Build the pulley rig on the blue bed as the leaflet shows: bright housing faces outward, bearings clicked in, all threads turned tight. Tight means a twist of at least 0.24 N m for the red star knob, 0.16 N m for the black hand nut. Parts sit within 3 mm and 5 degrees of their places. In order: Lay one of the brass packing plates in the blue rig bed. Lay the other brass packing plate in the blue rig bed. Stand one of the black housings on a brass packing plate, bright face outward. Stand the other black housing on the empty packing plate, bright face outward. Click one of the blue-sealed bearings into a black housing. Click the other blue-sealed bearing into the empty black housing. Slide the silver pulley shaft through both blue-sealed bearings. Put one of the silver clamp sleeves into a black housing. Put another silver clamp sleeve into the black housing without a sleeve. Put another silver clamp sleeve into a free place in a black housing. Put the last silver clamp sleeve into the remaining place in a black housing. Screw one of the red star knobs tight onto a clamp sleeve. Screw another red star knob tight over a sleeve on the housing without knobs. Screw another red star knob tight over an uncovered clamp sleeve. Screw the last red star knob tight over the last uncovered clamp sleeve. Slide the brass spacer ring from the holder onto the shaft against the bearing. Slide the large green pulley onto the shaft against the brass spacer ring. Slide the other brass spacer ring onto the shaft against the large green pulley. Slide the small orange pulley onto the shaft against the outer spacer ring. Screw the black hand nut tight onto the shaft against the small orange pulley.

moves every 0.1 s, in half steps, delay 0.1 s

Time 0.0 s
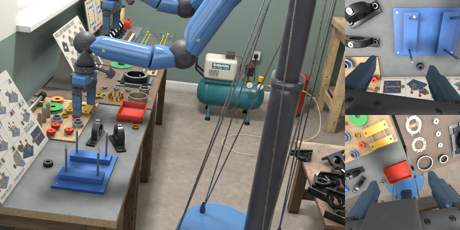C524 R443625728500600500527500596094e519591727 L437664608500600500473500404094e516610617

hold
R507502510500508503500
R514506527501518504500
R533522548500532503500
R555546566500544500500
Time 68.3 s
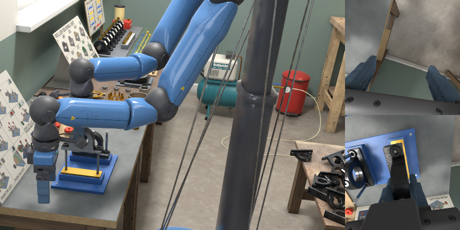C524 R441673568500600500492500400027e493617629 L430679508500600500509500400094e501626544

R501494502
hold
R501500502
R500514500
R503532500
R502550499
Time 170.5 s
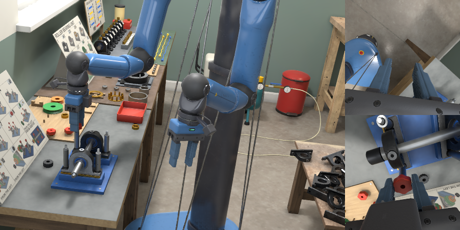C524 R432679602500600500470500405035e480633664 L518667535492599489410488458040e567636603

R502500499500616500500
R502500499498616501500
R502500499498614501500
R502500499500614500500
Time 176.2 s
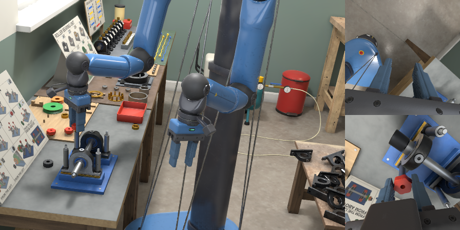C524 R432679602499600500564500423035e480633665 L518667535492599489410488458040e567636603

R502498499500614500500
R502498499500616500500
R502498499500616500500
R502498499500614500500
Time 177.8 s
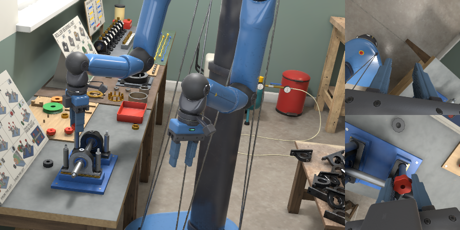C524 R432679602500600500457500590035e480633665 L518667535492599489410488458040e567636603

R502498499500614500500
R502498499500614500500
R502498499500614500500
R502498499500614500500
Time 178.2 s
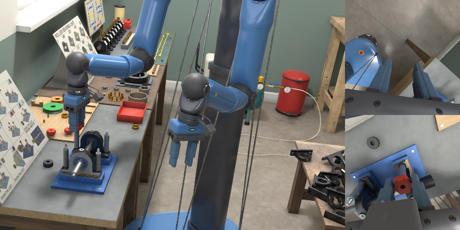C524 R432679602500600500541500591035e480633665 L518667535492599489410488458040e567636603

R502498499500614500500
R502498499500612500500
R502498499500612500500
R502498499500608500510
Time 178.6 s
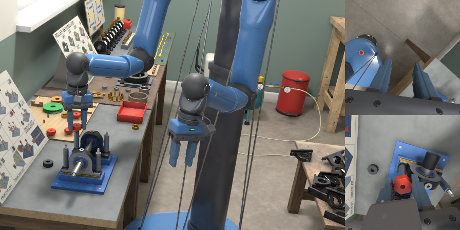C524 R432679602500600500596500528035e480633665 L518667535492599489410488458040e567636603

R502498499500580500500
R502498499500538500500
R502498499500472500500
R502498499500416500500
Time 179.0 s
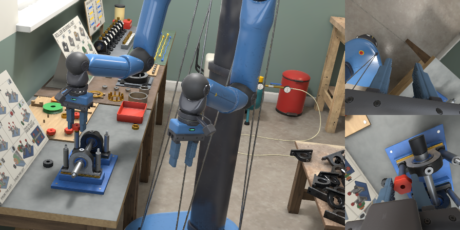C524 R432679602500600500596500471037e480633665 L518667535492599489410488458040e567636603

R501500502500392500500
R500500503500388500500
R498500501500386500500
R500500500500386500500
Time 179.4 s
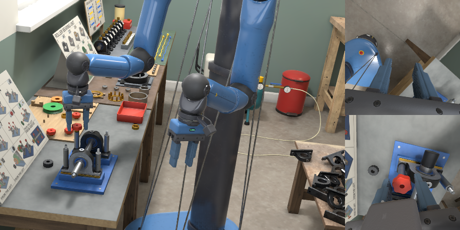C524 R432679602500600500590500543045e480633665 L518667535492599489410488458040e567636603

R500500500500388500500
R500500500500388500500
R500498500500386500500
R500498500500386500500
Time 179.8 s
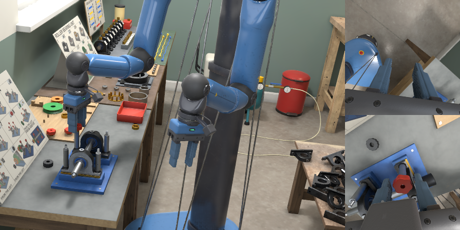C524 R432679602500600500526500597045e480633665 L518667535492599489410488458040e567636603

R500500500500388500500
R500500500500388500500
R500500500501386502500
R501500502501386502500
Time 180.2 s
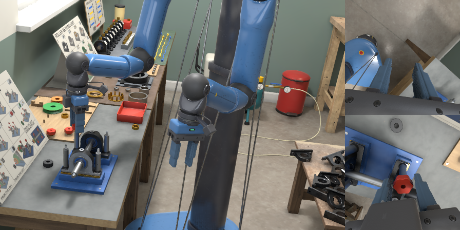C524 R432679602500600500443500582045e480633665 L518667535492599489410488458040e567636603

R501500502500388500500
R500498500500388500500
R500498500500386500500
R500500500500386500500
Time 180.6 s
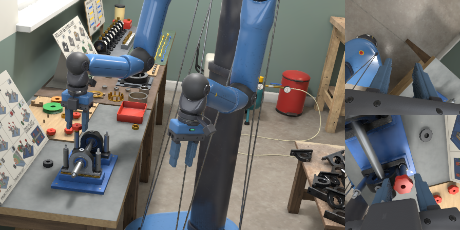C524 R432679602500600500400500510045e480633665 L518667535492599489410488458040e567636603

R500500500500388500500
R500500500500388500500
R500500500500386500500
R500500500501386502500
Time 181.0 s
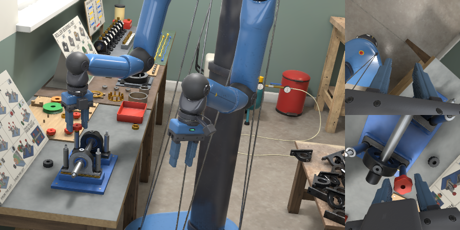C524 R432679602500600500428500431045e480633665 L518667535492599489410488458040e567636603

R500498500501388502500
R501498502500388500500
R501500502500386500500
R500500500500392500486
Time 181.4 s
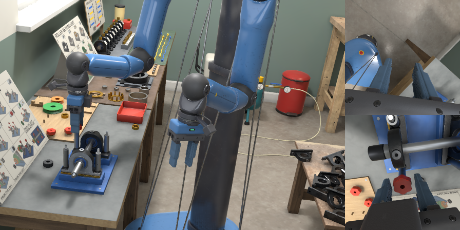C524 R432679602500600500507500400045e480633665 L518667535492599489410488458040e567636603

R500500500500422500500
R500500500500456500500
R500500500500480500500
hold
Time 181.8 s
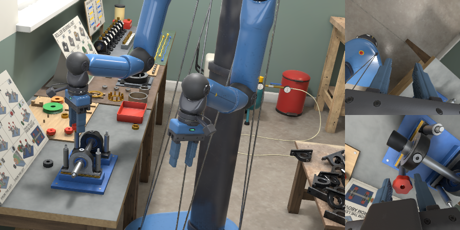C524 R432679602500600500562500421036e480633665 L518667535492599489410488458040e567636603

hold
hold
R502498499500500500496
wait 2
R502498499500548500500
R502498499500596500500
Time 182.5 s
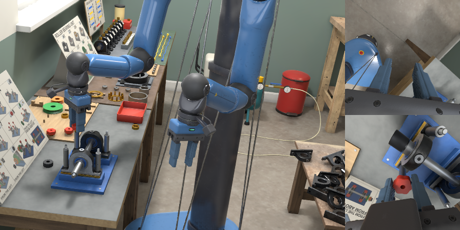C524 R432679602499600500560500420034e480633665 L518667535492599489410488458040e567636603

R500498500500612500500
R500498500500614500500
R500498500500614500500
R502498499500614500500
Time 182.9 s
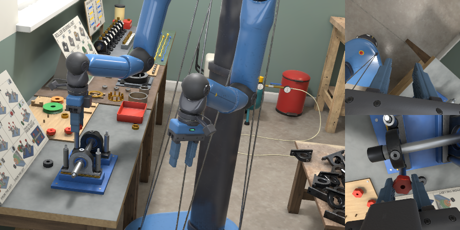C524 R432679602500600500480500402034e480633665 L518667535492599489410488458040e567636603

R502498499500614500500
R500498500500612500500
R500498500500612500500
R500498500500614500500
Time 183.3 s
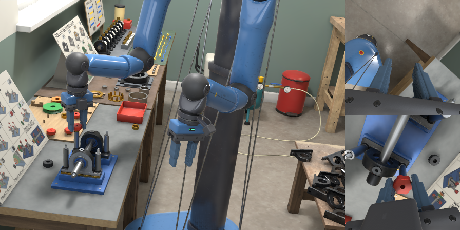C524 R432679602500600500412500452034e480633664 L518667535492599489410488458040e567636603

R500498500500614500500
R502498499500614500500
R502498499500614500500
R503498500500612500500
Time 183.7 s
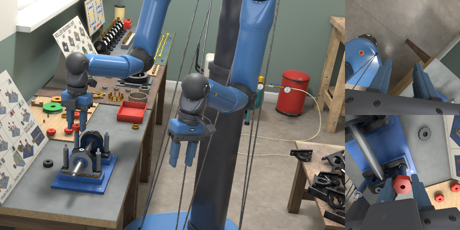C524 R432679602500600500407500536034e480633664 L518667535492599489410488458040e567636603

R503498500501612502500
R503498500501614502500
R503498500500614500500
R503498500500614500500
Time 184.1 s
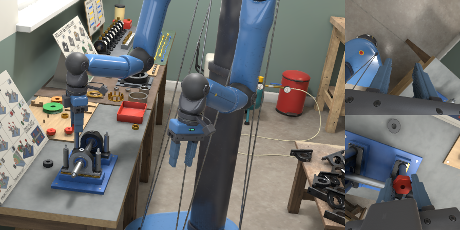C524 R431679602500600500467500594034e480633665 L518667535492599489410488458040e567636603

R502498499501614502500
R502498499501612502500
R502498499500612500500
R502498499500614500500
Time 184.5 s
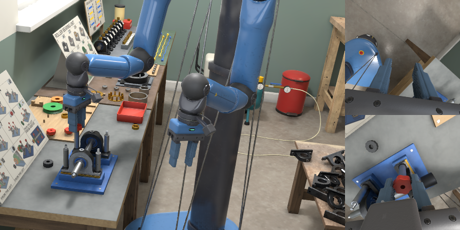C524 R431679602500600500550500586034e480633665 L518667535492599489410488458040e567636603

R502498499500614500500
R502498499500612500500
R502498499500614500500
R502498499500608500510
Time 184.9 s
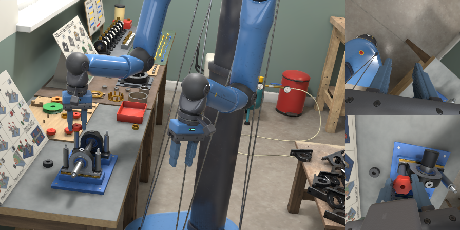C524 R432679602500600500599500517034e480633665 L518667535492599489410488458040e567636603

R502498499500578500500
R502498499500538500500
R502498499500476500500
R500500500500422500500
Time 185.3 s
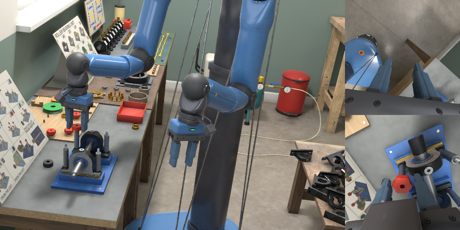C524 R432679602500600500596500473044e480633665 L518667535492599489410488458040e567636603

R500500500500398500500
R501500502500394500500
R501500502500394500500
R500500500500394500500
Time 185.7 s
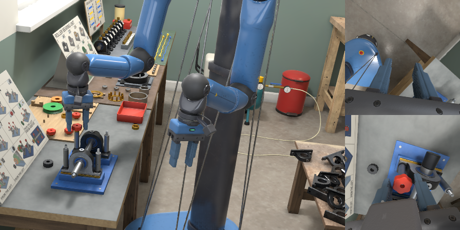C524 R432679602500600500588500547044e480633665 L518667535492599489410488458040e567636603

R500500500500394500500
R500500500500394500500
R500500500500394500500
R500498500500394500500
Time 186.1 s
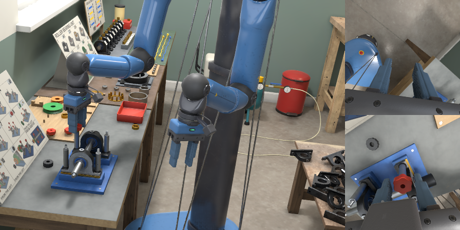C524 R432679602500600500526500597044e480633665 L518667535492599489410488458040e567636603

R498498501500394500500
R498500501500394500500
R500500500500394500500
R500500500501394502500
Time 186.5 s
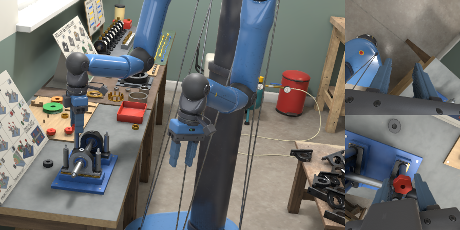C524 R432679602500600499448500585044e480633665 L518667535492599489410488458040e567636603

R501498502501394502500
R503498500502394499500
R500500500502394499500
R500500500500394500500
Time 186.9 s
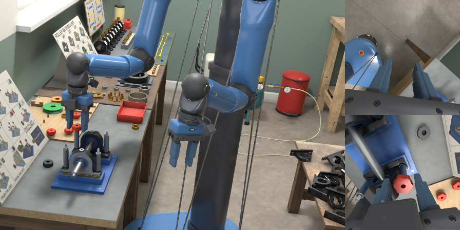C524 R432679602500600500402500520044e480633665 L518667535492599489410488458040e567636603

R500500500500394500500
R500500500500400500460
R500500500500426500460
R501500502500456500460
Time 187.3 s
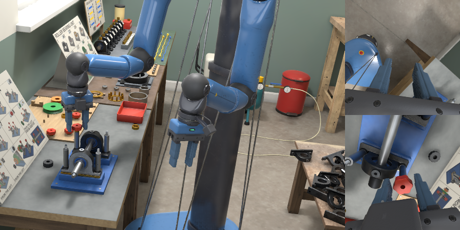C524 R432679602500600500415500447044e480633664 L518667535492599489410488458040e567636603

R501500502500480500500
R500498500500502500463
R500498500500548500500
R500498500500592500500
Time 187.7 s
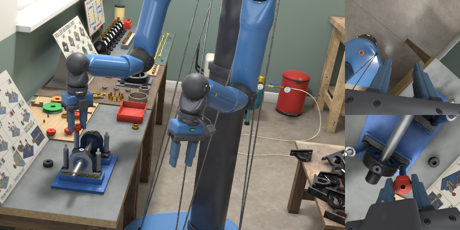C524 R432679602500600500419500442034e480633665 L518667535492599489410488458040e567636603

R500498500500610500500
R501498502500614500500
R501498502500614500500
R501498502500614500500
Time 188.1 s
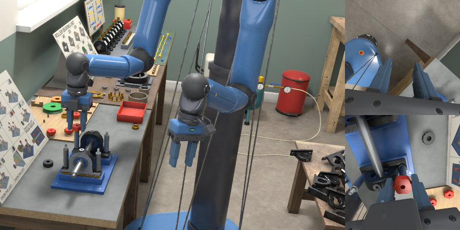C524 R432680602500600500402500521034e480633665 L518667535492599489410488458040e567636603

R503498500500614500500
R503498500500614500500
R503498500500614500500
R503498500500614500500
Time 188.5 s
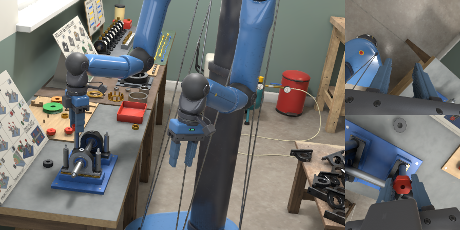C524 R431680602500600500453500588034e480633665 L518667535492599489410488458040e567636603

R503498500500614500500
R503498500500610500500
R503498500500588500500
R502498499500564500500
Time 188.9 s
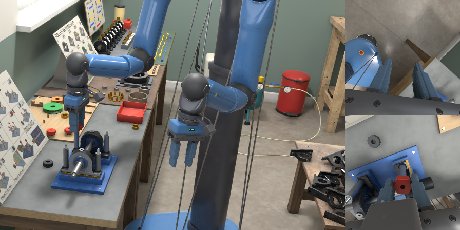C524 R431680602500600500533500594034e480633665 L518667535492599489410488458040e567636603

R502498499500536500500
R502498499500514500500
hold
hold
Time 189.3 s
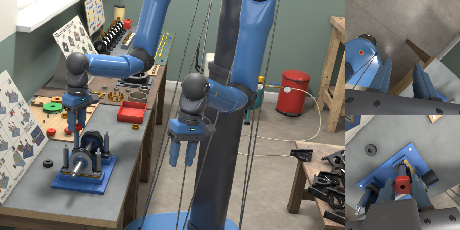C524 R431680602500600500551500586034e480633665 L518667535492599489410488458040e567636603

R502498499500504500510
hold
hold
R502498499500504500500
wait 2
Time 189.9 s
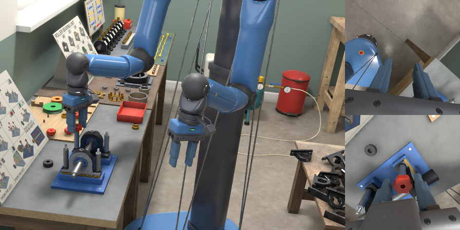C524 R432679602500600500553500585044e480633665 L518667535492599489410488458040e567636603

R500494500
R501482502
R497464512500484500500
R488446531500458500500
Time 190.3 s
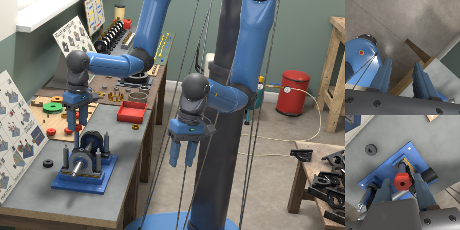C524 R432677602500600500552500586044e480633664 L518667535492599489410488458040e567636603

R480460557500438500500
R472502580500426500500
R467536594500422500505
R465552595500424500500
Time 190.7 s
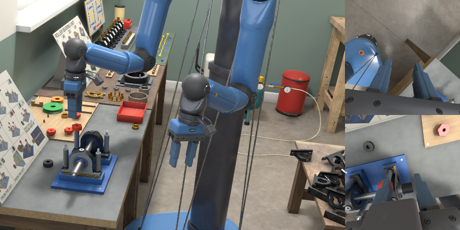C524 R427673616500600499505501600044e481634670 L518667535492599489410488458040e567636603

R467556591500424500500
R469560587503422500500
R471562583501424502500
R472560577501428502500
